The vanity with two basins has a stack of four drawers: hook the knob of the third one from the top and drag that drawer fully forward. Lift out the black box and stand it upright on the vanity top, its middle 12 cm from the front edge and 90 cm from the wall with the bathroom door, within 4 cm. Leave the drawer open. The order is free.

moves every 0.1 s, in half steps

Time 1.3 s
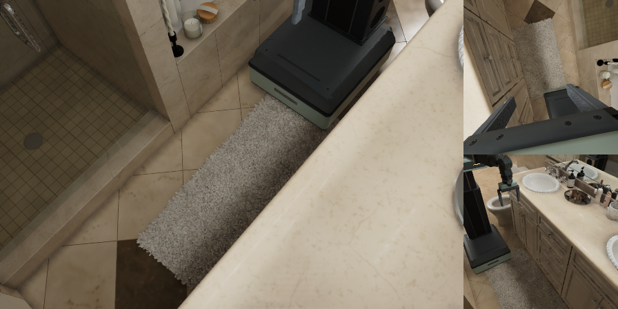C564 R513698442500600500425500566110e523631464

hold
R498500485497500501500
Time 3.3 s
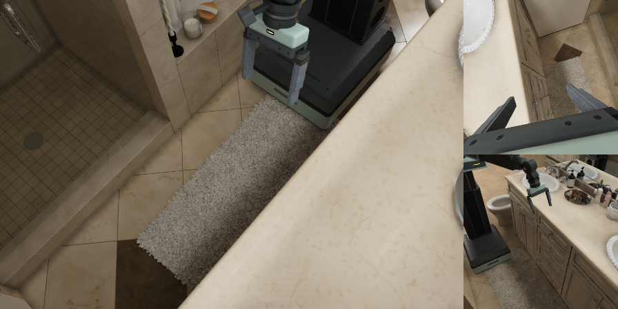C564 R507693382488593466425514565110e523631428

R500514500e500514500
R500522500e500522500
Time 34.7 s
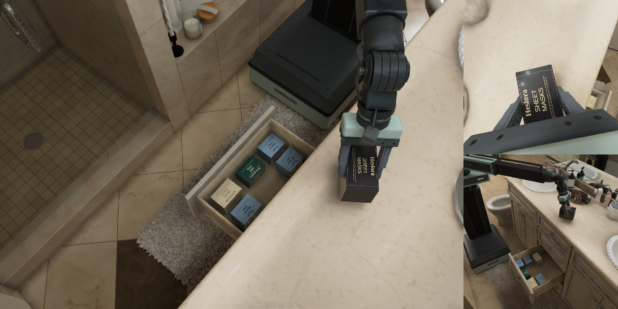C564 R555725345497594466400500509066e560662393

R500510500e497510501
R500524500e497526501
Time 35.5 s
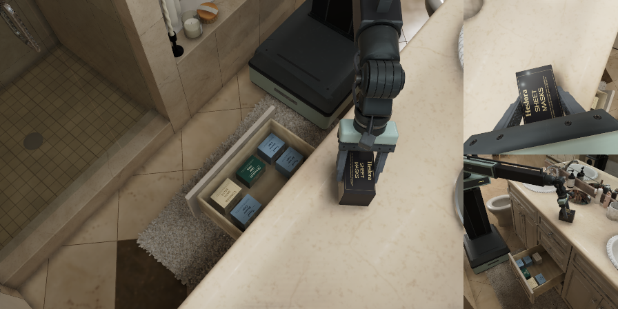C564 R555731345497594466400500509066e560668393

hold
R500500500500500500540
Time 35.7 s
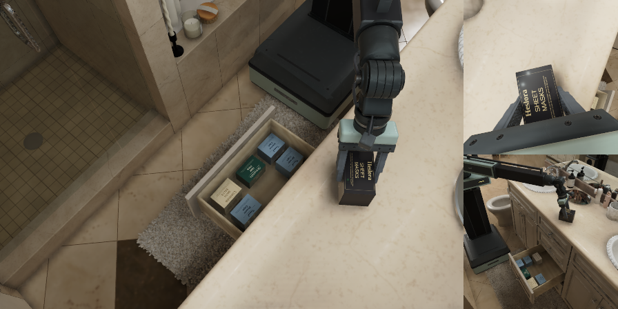C564 R555731345497594466400500509066e560668393

R500500500500500500540
R500500500500500500540
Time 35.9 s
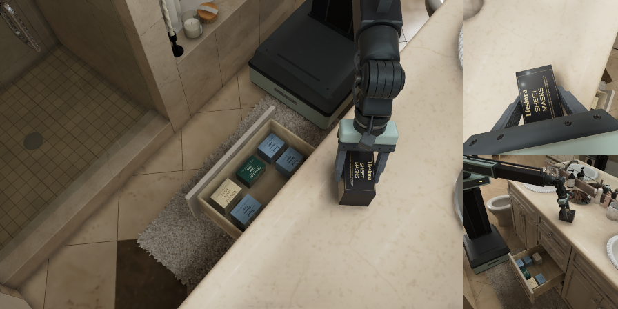C564 R555731345497594466400500509071e560668393

R500500500500500500540
hold
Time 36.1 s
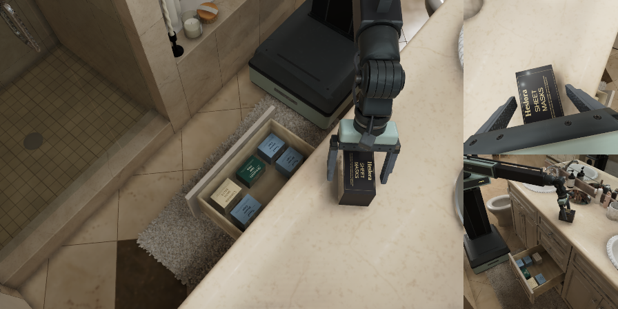C564 R555731345497594466400500509106e560668393

hold
hold
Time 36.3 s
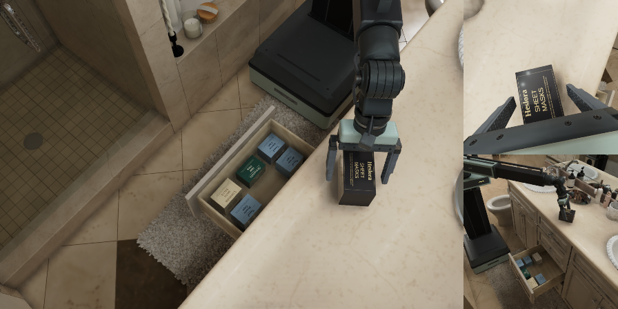C564 R555731345497594466400500509110e560668393

hold
R502498507498500499500
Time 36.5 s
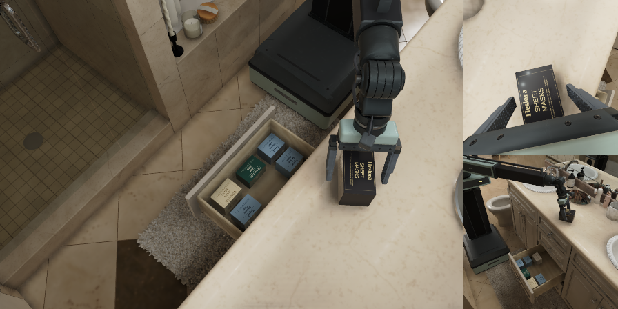C564 R555731345497594466400500509110e560668393

R504496522496500499500
R503494545494500500500
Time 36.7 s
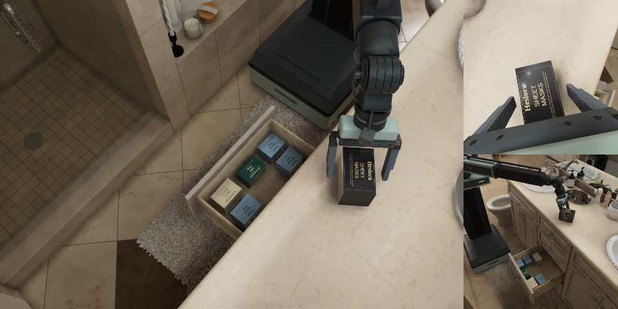C564 R555731347497594465400500509110e560668396

R504490566489500501500
R506486581485500502500
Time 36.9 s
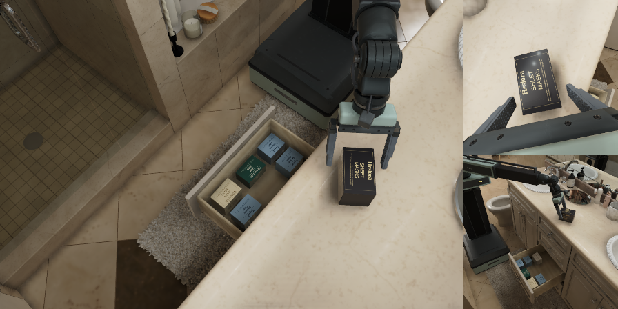C564 R556730356497592460400500509110e560668405

R508484588485500502500
R508486588485500502500
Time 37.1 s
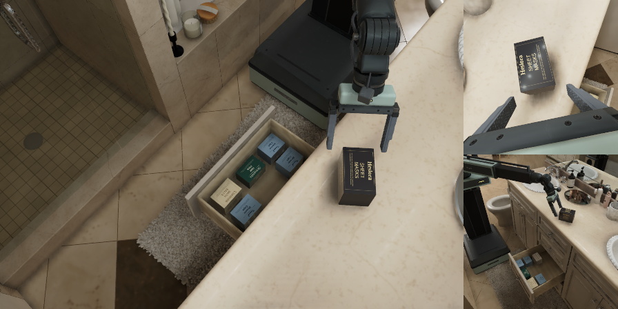C564 R557728365496589455400500509110e562668418

R508486588487500502500
R507486580489500501500
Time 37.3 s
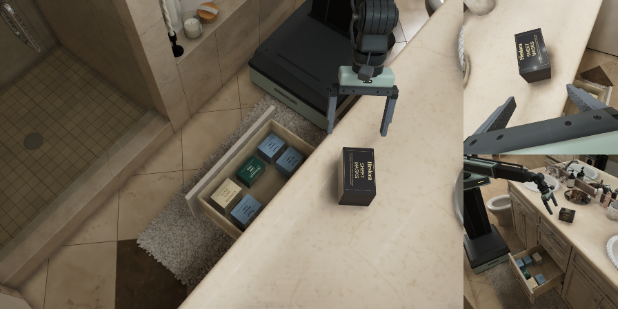C564 R557727375495587450400500509110e563669430

R504488560492500500500
R502492534494500500500
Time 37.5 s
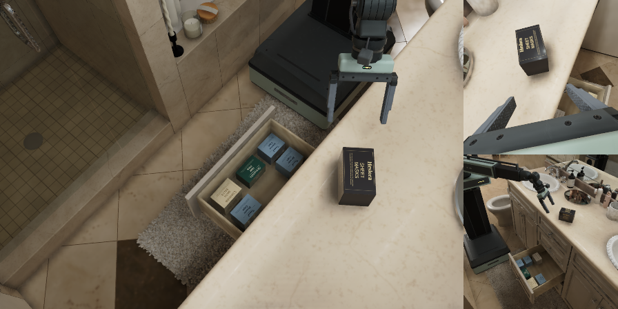C564 R558725380496585448400500509110e563668439

R502498515
hold
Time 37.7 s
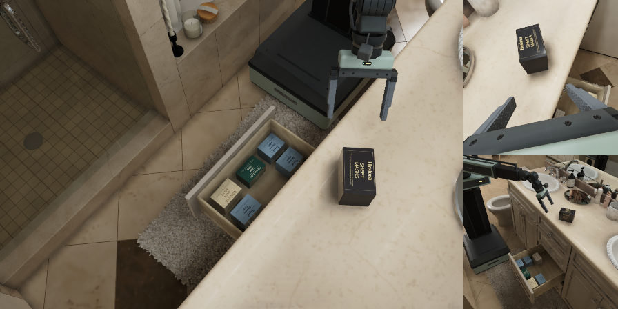C564 R558725381495585447400500509110e564668442

hold
hold
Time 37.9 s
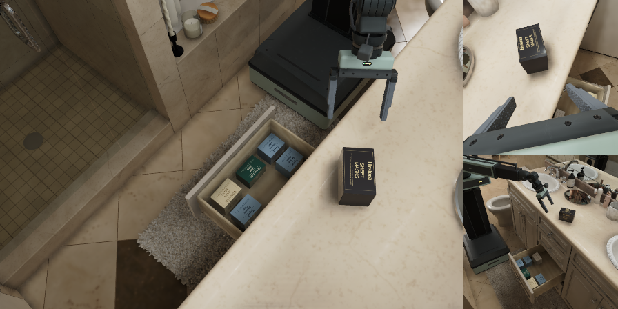C564 R558725381495585447400500509110e564668442

hold
hold
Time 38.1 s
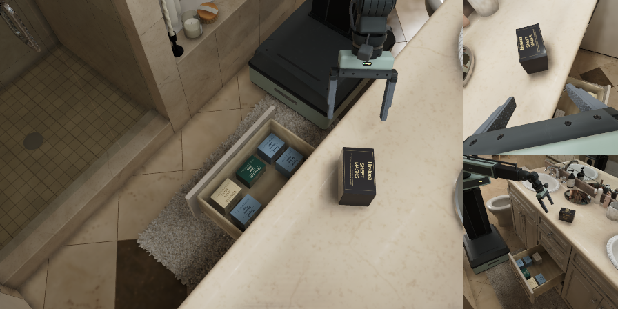C564 R558725381495585447400500509110e564668442

hold
hold
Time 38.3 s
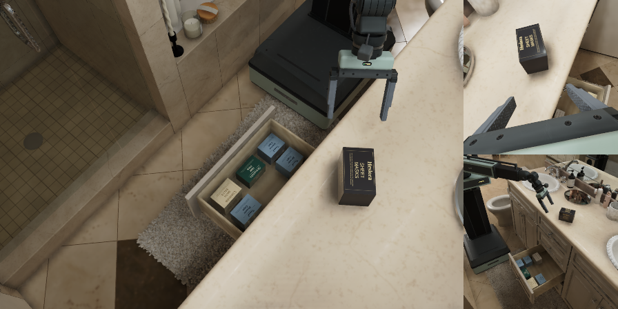C564 R558725381495585447400500509110e564668442

hold
hold
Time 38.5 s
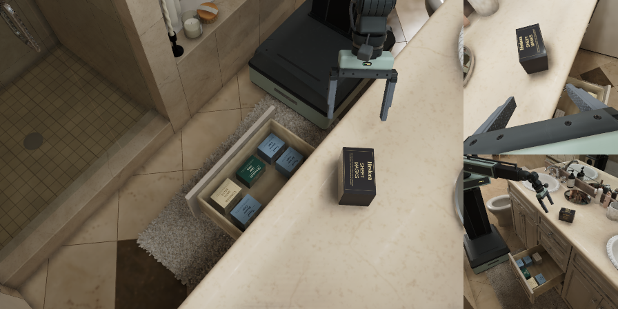C564 R558725381495585447400500509110e564668442

hold
hold
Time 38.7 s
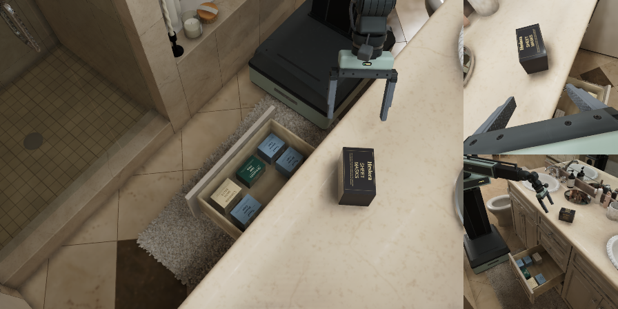C564 R558725381495585447400500509110e564668442

hold
hold
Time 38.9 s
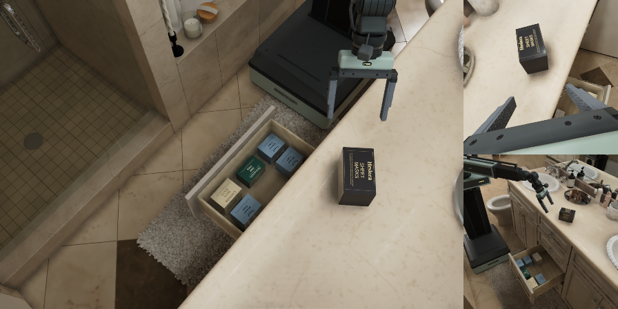C564 R558725381495585447400500509110e564668442

done
